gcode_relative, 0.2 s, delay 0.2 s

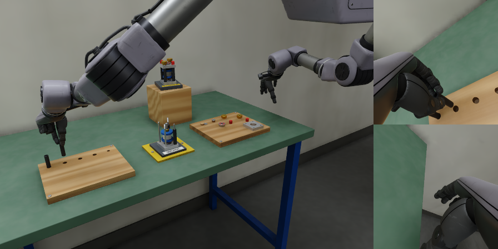R 612 -203 945, 4 -22 -97, 99 -12 7, 96, tips 15 -12 123, 26 105 124, 5 106 125, -16 106 122, -40 102 103. L 417 679 954, 7 3 -100, -92 -39 -7, 5, tips 15 -36 124, 21 -57 125, 5 -54 125, -12 -42 56, -28 -39 52. Base. Camera -515 511 1365, 88 -25 -40, -28 -96 -3

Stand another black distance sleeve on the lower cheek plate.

T2 G91 G1 X4.3 Y-41.9 Z15.6 A0.1 B-0.2 C-7.3 S0.0
T2 M100 (thumb) 0.0 -2.2 -1.0
T2 M100 (index) -1.0 1.6 -0.1
T2 M100 (middle) 0.0 1.2 -0.9
